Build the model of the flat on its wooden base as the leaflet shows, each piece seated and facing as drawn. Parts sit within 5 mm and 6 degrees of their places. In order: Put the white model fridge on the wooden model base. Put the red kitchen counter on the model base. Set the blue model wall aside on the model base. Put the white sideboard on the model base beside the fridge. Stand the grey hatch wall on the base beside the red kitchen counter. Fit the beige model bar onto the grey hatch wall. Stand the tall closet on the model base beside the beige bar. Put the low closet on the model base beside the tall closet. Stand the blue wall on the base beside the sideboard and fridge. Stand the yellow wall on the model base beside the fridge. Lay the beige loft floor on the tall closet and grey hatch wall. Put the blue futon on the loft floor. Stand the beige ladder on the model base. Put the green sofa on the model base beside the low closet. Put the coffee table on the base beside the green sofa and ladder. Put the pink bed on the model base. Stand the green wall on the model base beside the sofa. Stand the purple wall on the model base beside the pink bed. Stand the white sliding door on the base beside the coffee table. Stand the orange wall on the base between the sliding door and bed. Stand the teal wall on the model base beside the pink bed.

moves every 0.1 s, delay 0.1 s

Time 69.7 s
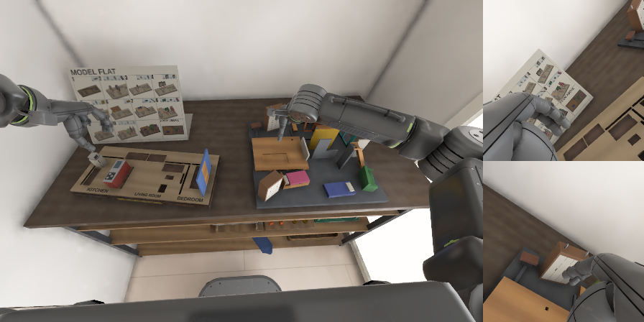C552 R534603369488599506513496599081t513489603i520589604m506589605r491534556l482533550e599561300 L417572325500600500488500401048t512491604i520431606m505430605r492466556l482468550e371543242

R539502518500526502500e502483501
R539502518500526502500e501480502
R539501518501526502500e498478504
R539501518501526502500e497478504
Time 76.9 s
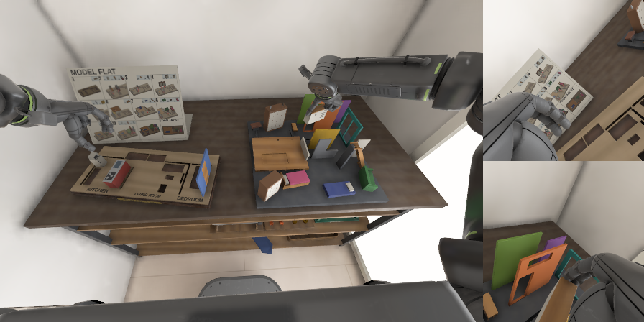C552 R564594381489596524588499548071t513498605i520581605m505581605r492534548l482534543e594531302 L417572325500600499488499401048t512491604i520431606m505430605r492466556l482468550e371543242

R445513463499474500500e501499499
R445518463499474501500e498502502
R445521463499474501500e495504505
R445523463499474501500e494509507
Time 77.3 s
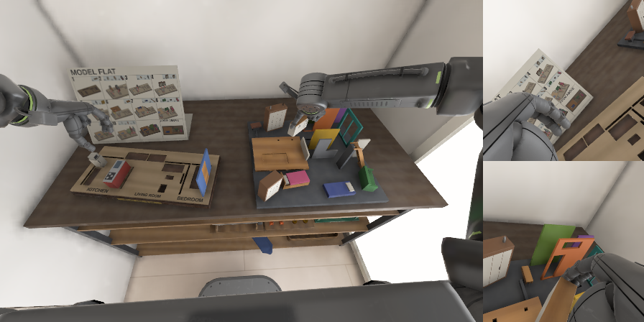C552 R547598370483597519572499569071t512497605i520581605m505581605r492535547l481535543e595530301 L417572325500600499488499401048t512491604i520431606m505430605r492466556l482468550e371543242

R446523463499474500500e490513510
R446523463499474500500e488513511
R446522464500474501500e483513513
R445523464500474501500e480511514
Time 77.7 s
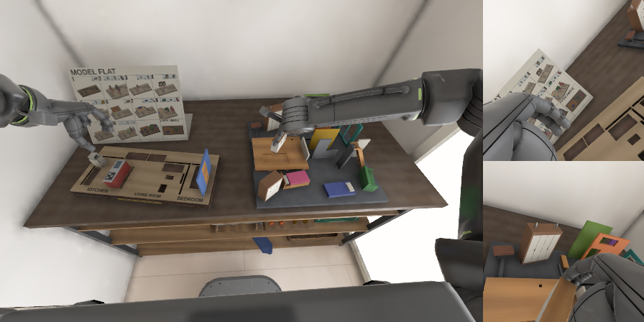C552 R530605359479597514551499586071t512497605i520581605m505581605r492535547l481535543e592533303 L417572325500600499488499401048t512491604i520431606m505430605r492466556l482468550e371543242

R445523464500475501500e478511515
R446524463500475501500e473513516
R446526463500475500500
R447528464500475500500
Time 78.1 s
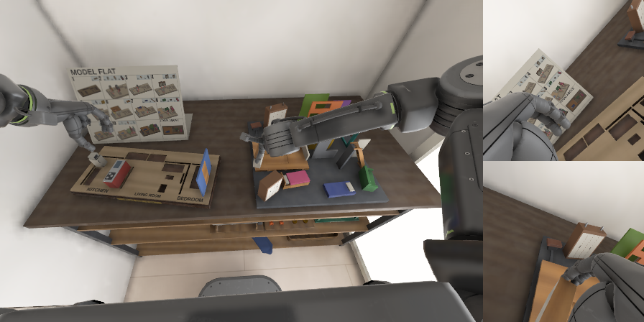C552 R513612348476597508526499597071t512497605i520581605m505581605r492535547l481535543e586536308 L417572325500600500488500401048t512491604i520431606m505430605r492466556l482468550e371543242

R449532466499476501500
R454535469499478501500e468524514
R466536477500484501500
R479535485500489501500
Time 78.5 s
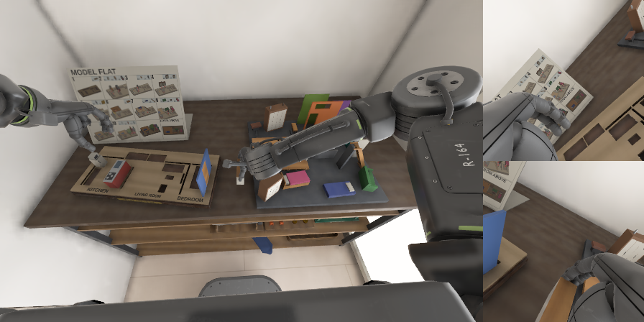C552 R498622337475597501501499600071t512497605i520581605m505581605r492535547l481535543e576543313 L417572325500600500488500401048t512491604i520431606m505430605r492466556l482468550e371543242

R490525491
hold
hold
hold
